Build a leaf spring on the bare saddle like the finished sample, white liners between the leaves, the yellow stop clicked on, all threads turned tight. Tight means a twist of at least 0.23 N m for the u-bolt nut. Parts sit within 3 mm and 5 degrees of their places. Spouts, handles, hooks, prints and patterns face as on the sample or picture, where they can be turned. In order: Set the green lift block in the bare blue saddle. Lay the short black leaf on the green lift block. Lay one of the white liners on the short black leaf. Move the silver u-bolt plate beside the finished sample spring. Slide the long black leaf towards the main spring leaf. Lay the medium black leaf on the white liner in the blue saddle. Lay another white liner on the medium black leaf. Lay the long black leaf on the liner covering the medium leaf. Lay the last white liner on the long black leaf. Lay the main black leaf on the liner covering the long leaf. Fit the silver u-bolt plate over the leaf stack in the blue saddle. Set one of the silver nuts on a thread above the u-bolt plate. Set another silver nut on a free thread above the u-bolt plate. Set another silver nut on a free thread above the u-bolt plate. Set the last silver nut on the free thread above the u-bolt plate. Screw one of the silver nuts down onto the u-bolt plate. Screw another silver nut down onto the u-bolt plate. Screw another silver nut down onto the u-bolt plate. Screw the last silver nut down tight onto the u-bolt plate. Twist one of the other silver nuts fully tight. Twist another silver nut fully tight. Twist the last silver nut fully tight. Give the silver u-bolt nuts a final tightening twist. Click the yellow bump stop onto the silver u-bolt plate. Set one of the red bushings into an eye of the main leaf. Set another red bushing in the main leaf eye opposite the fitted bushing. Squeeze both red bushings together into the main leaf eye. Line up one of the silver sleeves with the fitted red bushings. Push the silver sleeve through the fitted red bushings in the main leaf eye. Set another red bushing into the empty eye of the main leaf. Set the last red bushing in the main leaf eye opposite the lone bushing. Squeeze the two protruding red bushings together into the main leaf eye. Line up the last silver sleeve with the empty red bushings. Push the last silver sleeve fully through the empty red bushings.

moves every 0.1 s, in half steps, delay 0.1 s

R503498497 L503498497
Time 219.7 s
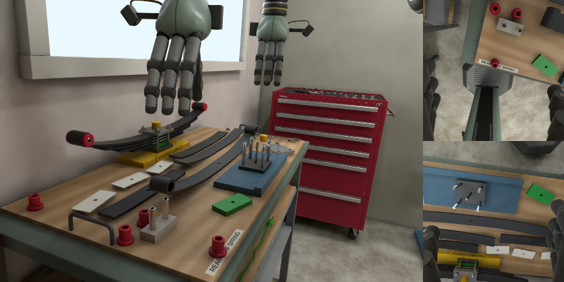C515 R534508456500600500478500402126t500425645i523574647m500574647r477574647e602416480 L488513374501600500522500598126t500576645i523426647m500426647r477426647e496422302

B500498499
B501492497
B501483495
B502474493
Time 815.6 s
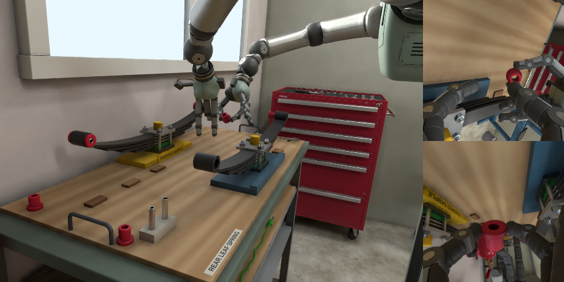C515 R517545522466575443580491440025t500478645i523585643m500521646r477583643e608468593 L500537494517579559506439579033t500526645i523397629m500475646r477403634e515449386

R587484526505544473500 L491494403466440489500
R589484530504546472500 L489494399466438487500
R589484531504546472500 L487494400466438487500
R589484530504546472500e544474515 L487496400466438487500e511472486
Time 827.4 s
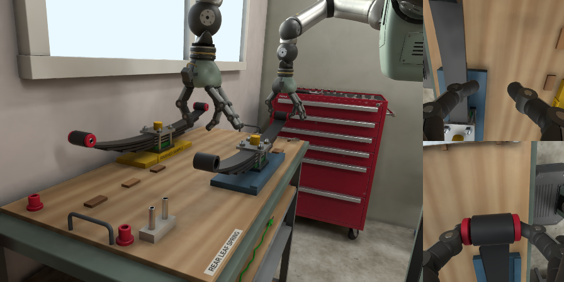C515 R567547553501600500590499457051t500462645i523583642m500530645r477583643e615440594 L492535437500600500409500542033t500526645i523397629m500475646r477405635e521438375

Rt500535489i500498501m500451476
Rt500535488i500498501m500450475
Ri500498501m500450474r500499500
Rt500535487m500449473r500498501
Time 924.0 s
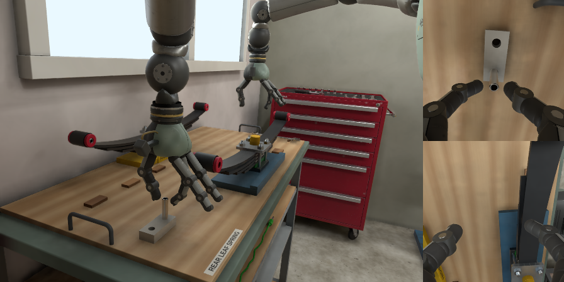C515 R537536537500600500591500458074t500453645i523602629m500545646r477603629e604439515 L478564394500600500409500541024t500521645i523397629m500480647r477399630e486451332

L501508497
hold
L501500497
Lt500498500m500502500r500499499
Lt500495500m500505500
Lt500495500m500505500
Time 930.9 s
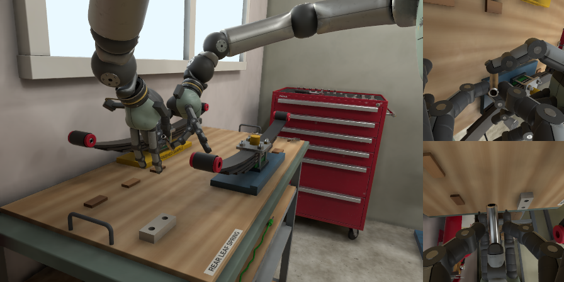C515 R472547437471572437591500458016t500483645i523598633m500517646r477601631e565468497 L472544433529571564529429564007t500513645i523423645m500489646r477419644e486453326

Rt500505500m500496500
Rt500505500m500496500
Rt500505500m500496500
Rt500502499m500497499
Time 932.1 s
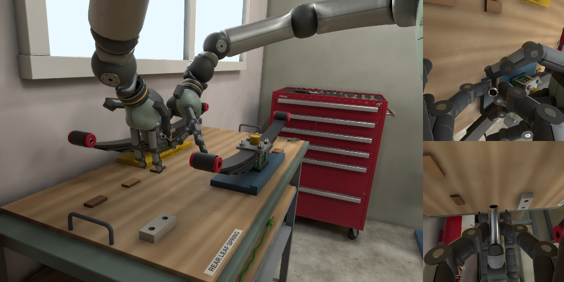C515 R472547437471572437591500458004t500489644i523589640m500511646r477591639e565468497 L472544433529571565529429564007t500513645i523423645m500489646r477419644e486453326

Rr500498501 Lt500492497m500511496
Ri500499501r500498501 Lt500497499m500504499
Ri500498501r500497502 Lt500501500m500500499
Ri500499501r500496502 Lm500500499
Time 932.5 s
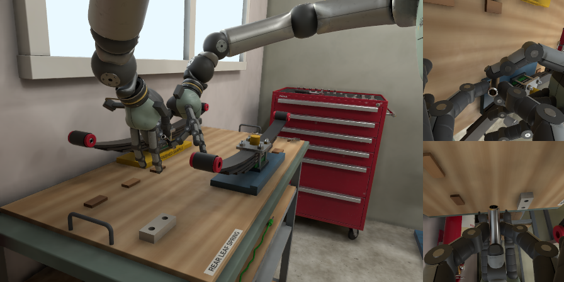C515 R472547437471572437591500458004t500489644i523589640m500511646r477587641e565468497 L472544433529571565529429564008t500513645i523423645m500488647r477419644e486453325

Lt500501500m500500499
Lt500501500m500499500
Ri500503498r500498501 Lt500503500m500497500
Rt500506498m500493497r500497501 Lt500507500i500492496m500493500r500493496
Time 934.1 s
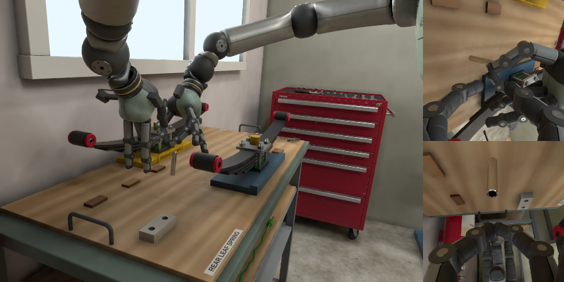C515 R472547437471572437591500458000t500493644i523592638m500507646r477584642e565468497 L469538427529571564529429564024t500522645i523398630m500480646r477397629e486449320

Rt500506498i500498501m500491496r500496502 L508490485491484491500t500509500m500491500
Rt500507497m500489495r500495502 L516490482489474485500t500511500m500489500
R504498498501498502500t500508496i500498501m500488494r500496502 L521486475484466481500t500512500m500488500
R505494491503492507500t500509496m500486493 L524484471482462480500t500512500m500488500
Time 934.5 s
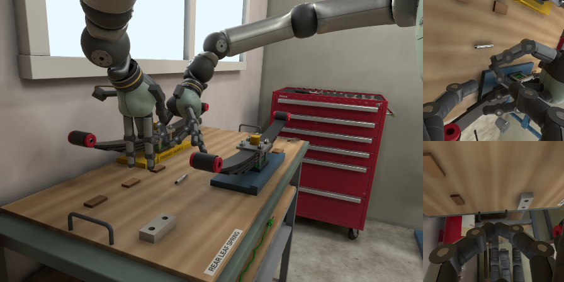C515 R472547437471572437591500458000t500494644i523587641m500507646r477580644e565468497 L471535423526573563512432573042t500530645i523398630m500471647r477397629e487447313

R508490483507482514500t500506498i500501499m500490496r500495502 L523484469481460478500t500513500m500488500
R510488473509472524500t500501500i500503498m500498500r500497501 L523484469480458476500t500513500m500488500
R511484466513464533500t500500499i500507495m500498499r500504498 L521484470480458476500t500513500m500488500
R513484465515458537500i500510494r500509496 L522484472480458476500t500513500m500488500
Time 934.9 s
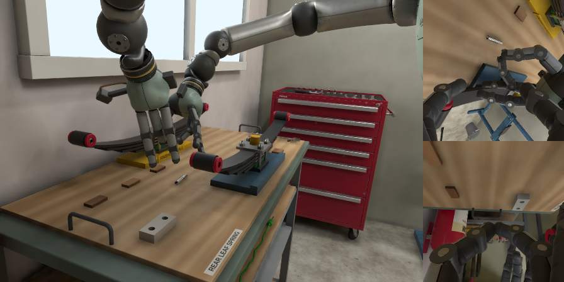C515 R474545433471572437595516474000t500494644i523584643m500508646r477576645e565465497 L475532416519578559477445580070t500544645i523398630m500456647r477397629e489445306

R514484465516454539500t500501499i500510493r500511495 L524484471480458476500t500513500m500488500
R514486463517452541500i500509494r500508496 L524484471480458476500t500513500m500489500e506482489
R514486465517454541500r500505497 L523484469480458476500t500513499m500489500
R513488467518454543500i500505496r500503498e489474492 L523484469478458477500t500512499m500489500
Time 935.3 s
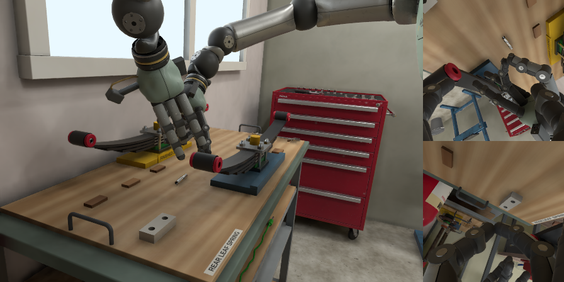C515 R476542425472571436588545511000t500493644i523591638m500508646r477587640e564460497 L480529409516584553443464574099t500559646i523398630m500442647r477397629e490441302

R512490470517454541500r500502498 L522484472480460476500t500510500m500488500
R511490471517452541500i500502498r500502499 L522484472480458476500t500511500m500489500
R511490471517452541500 L522486472480458476500
R509492472517454541500 L520486473482462480500t500506500m500497500
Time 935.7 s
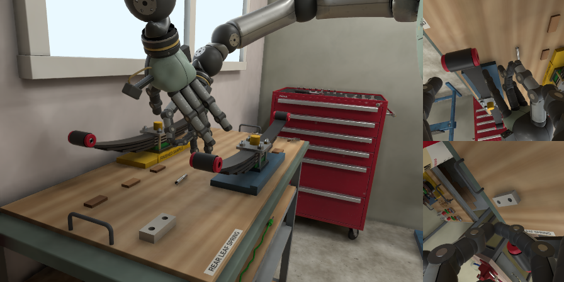C515 R478541418472571435560566546000t500493644i523592638m500507646r477590638e562455494 L484526403516588544418487555126t500572645i523398630m500427647r477397629e491439300

R506500475515458537500m500497499 L518488478485470483500
R506526484512470525500 L513498490490482489500
R507548492506486513500t500502500 L509508500496492495500
R511538495 L506518508
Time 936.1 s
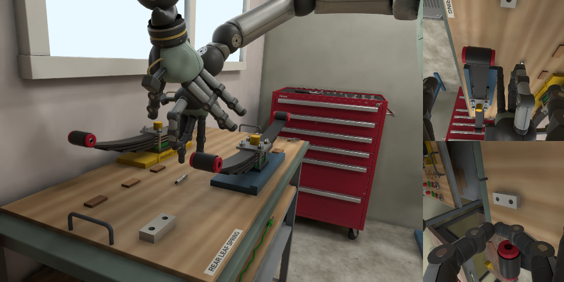C515 R479544413473571435529570565000t500493644i523591639m500508646r477591638e559455492 L487525399518590539408501539126t500576645i523398630m500426647r477397629e492439300

R514516496501498502500 L510524511499498498500
R510502498 L511526510497498499500
Rt500502499 L511526510497498499500e491508519
L509526509499498498500e492510517
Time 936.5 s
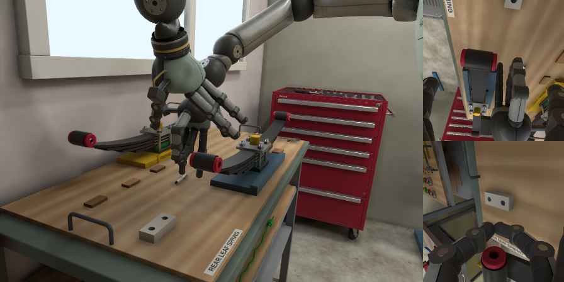C515 R481548412473571435527570566000t500493644i523591639m500508646r477591638e559456492 L489531401518591538407503537126t500576645i523398630m500426647r477397629e490442303

L508522507500498500500e494510516
Rt500502499 L506514504500498500500
Rt500503499m500496498 L504506505
Rm500496499 L504502503
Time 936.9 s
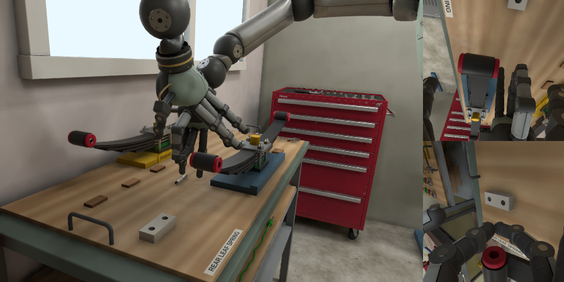C515 R481548413473571435527570566000t500493644i523591639m500508646r477591638e559456492 L490535403518591538407504536126t500576645i523398630m500426647r477397629e489443305

R504498500t500502499
hold
hold
hold
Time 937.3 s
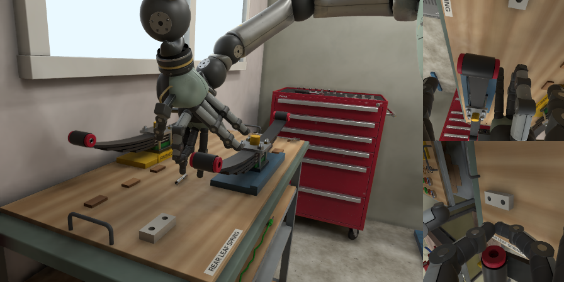C515 R481548413473571435528570566000t500493644i523591639m500508646r477591638e559456492 L490536403518591538407504536126t500576645i523398630m500426647r477397629e489443305

hold
hold
L503498501
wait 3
R502478499t500500499i500503498m500498499r500501499 L498472490
R502456499t500493500i500504497m500505500r500506496 L493448479
R503432501500502500500t500486501i500509493m500512501r500510492 L493444477
R504420500499506498500t500485501i500507494m500514501r500510492 L497456479
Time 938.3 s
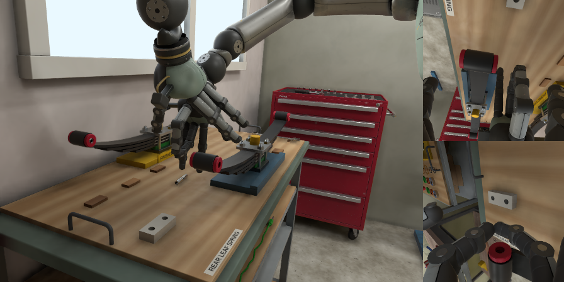C515 R481542413473571435528570566001t500490644i523593638m500509646r477595636e561451493 L488529400518590538407503536126t500576645i523398630m500426647r477397629e491440301

R503424505498518496500m500510500r500505496e518456509 L498474490
R502442508499530494500i500505495e522464514 L500490500
R504468514500548491500i500505496r500503497 L501498502
R506490517500564487500r500502498
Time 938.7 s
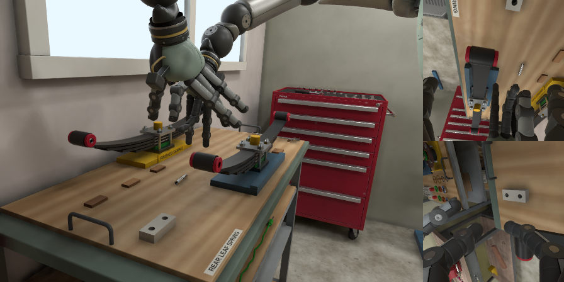C515 R481527414464572441541569559026t500477645i523600631m500521646r477601631e566444497 L488524398518591538407504536126t500576645i523398630m500426647r477397629e492438299

R505500520501570484500
R504504518501572484500
R503504516500574485500e474486472
R503504516501576484500e463476460
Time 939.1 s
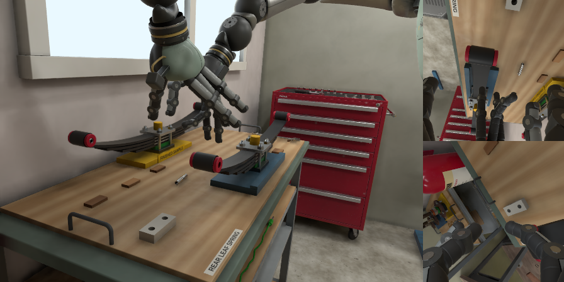C515 R481528419448578465574562527027t500477645i523603629m500521646r477602629e565442495 L488524398518591538407504536126t500576645i523398630m500426647r477397629e492438299

R501504517501574484500e453480447
R501504517501574484500e445486433
R500504518501576484500e443488425
R500504518501576484500e444490418
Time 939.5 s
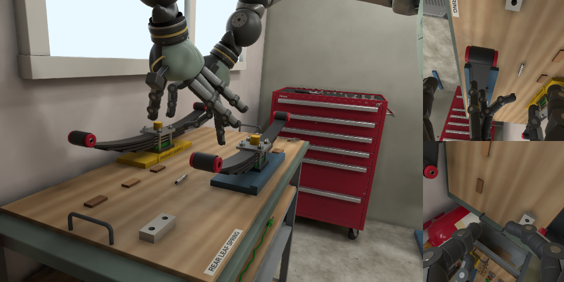C515 R481530423447584496584552482027t500477645i523603629m500521646r477602629e554438482 L487524398518591538407504536126t500576645i523398630m500426647r477397629e492438300

R500504518501574484500
R500504518501576484500e454492411
R500506520501576484500e462472399
R501504522500576487500e471462395
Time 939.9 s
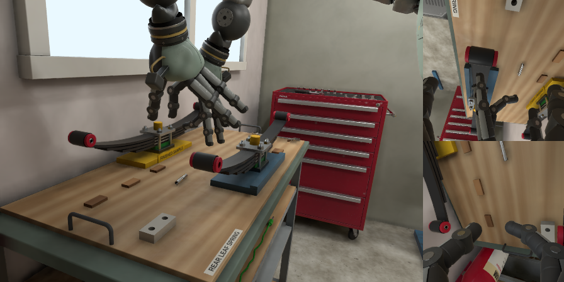C515 R481531428463590522566542438027t500477645i523603629m500521646r477602629e545435463 L487524398518591538407504536126t500576645i523398630m500426647r477397629e492439299

R499502522498574490500e479474408
R499504522495574494500e483502435
R500504524492574502500e486512460
R501506526490574507500e490520483
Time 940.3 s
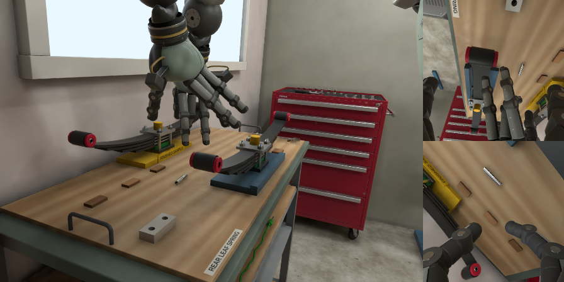C515 R481533433486593534525537410027t500477645i523603629m500521646r477602629e541432448 L487524398518591538407504536126t500576645i523398630m500426647r477397629e492438300

R501506526489574510500e494520496
R502506523487572510500e494518501
R502504523488574512500e495518509
R503506525490574511500e498516510
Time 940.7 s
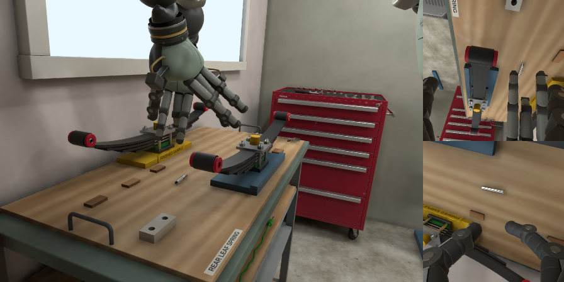C515 R480534438498595530469528409027t500477645i523603629m500521646r477602629e540435450 L487524398518591538407504536126t500576645i523398630m500426647r477397629e492438300

R503506525490572511500e500516515
R503504525488574512500e500520524
R503504525488574512500e504512527
R503506525488572512500e504516531
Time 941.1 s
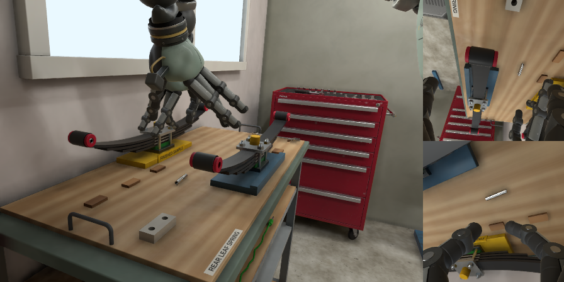C515 R480536443505598521423517439027t500477645i523603629m500521646r477602629e541438455 L487524398518591538407504536126t500576645i523398630m500426647r477397629e492438299

R503506525488574512500e508520540
R503506525487574510500e511518541
R505506524487572510500e512512541
R504510522490570511500e514520544
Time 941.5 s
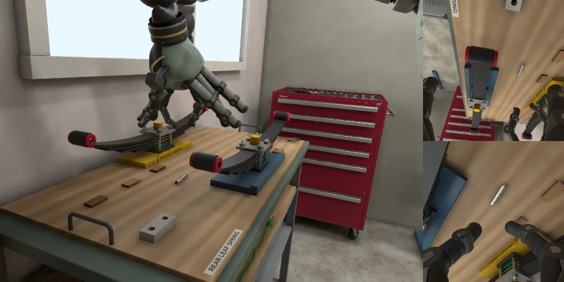C515 R480537448505600508401506488027t500477645i523603629m500521646r477602629e544440465 L487524398518591538407504536126t500576645i523398630m500426647r477397629e492438299

R505526520491558509500e512532541
R505542515493546508500
R504562509495530504500
R504578505497516504500
